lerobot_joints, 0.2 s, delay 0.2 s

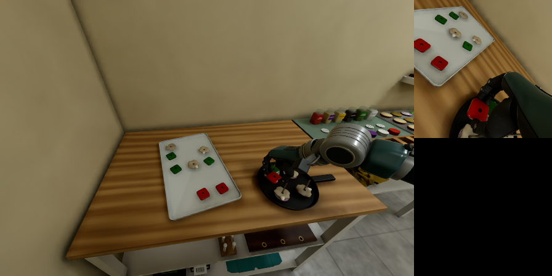R joints 61 102 -58 131 86 -53 18, 398 -319 971, -1 1 -100, 96 27 -1, 33, tips 15 23 124, 24 71 125, 7 71 125, -10 42 57, -21 41 52. Torso joints 639. Base. Head -14 37. Camera 135 -26 1374, 77 -19 -61, -25 -97 0
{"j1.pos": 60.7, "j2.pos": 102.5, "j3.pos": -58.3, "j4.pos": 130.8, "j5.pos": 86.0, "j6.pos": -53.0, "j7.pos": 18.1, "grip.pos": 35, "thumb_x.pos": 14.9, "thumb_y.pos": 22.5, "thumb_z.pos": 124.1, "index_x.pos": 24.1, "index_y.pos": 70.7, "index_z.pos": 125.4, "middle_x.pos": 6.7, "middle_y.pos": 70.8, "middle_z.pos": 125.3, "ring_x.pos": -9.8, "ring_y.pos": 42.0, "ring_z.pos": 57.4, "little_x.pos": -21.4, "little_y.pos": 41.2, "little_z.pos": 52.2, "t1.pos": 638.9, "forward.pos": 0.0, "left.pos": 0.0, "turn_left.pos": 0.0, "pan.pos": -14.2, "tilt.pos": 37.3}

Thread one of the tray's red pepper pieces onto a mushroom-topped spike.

{"j1.pos": 61.1, "j2.pos": 111.7, "j3.pos": -64.3, "j4.pos": 119.0, "j5.pos": 103.5, "j6.pos": -47.9, "j7.pos": -8.3, "grip.pos": 19, "thumb_x.pos": 16.0, "thumb_y.pos": 28.9, "thumb_z.pos": 122.8, "index_x.pos": 23.8, "index_y.pos": 67.5, "index_z.pos": 124.9, "middle_x.pos": 6.6, "middle_y.pos": 67.4, "middle_z.pos": 124.4, "ring_x.pos": -9.9, "ring_y.pos": 42.1, "ring_z.pos": 57.2, "little_x.pos": -20.6, "little_y.pos": 40.3, "little_z.pos": 52.7, "t1.pos": 638.8, "forward.pos": 0.0, "left.pos": -0.1, "turn_left.pos": 0.0, "pan.pos": -14.2, "tilt.pos": 37.3}
